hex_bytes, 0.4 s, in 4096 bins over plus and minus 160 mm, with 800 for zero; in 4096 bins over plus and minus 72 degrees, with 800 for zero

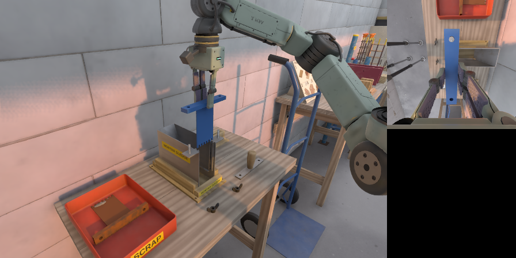R 33 211 603, 0 100 0, -71 0 71, 25. Base. Camera 527, 0 45 89, 100 0 0

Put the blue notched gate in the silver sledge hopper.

7F67ED8587CF7F4801E05800800800
